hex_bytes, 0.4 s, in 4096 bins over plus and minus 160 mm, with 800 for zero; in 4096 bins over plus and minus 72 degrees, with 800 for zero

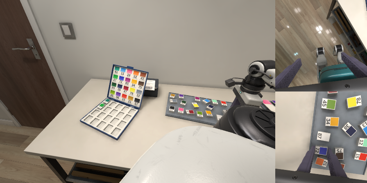R 448 447 410, 0 100 0, 28 0 96, 37. L -236 159 -45, 0 100 0, 57 0 82, 128. Base. Head -55 35. Camera 477, 0 57 82, 100 0 0

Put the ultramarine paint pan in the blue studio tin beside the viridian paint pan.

80880177D800800800BF5800800800800800800000800800800800800
